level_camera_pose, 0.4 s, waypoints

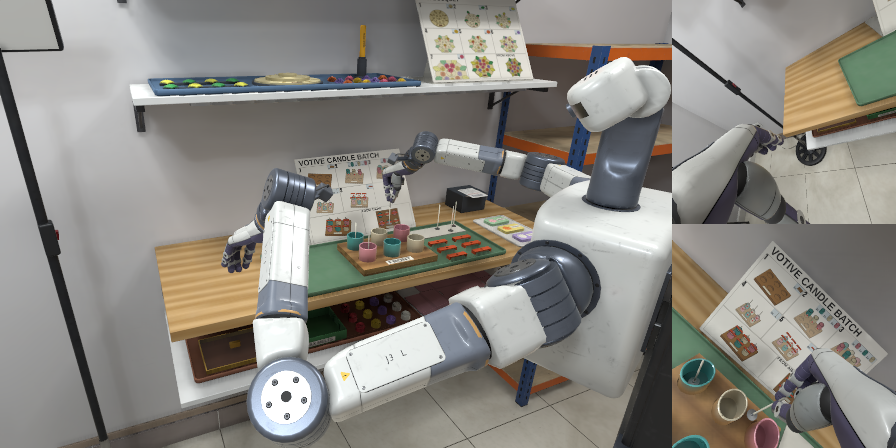R 183 496 1390, -4 100 6, -55 -7 83, 0, tips 15 37 124, 16 52 126, 7 43 71, -10 40 64, -21 39 57. L -138 439 779, 0 100 0, 73 0 -68, 96, tips 15 12 123, 21 -106 124, 4 -106 125, -12 -107 122, -28 -104 102. Base. Camera 675, 1 39 92, 100 -2 0
R546624598496600506445493583000t500500500i500500500m500500500r500500500l500500500 L465610445500600500573500432096t500500500i500500500m500500500r500500500l500500500 B500500500

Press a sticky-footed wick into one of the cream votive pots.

R538628593496600506444493583000t501502499i500497499 L466610445
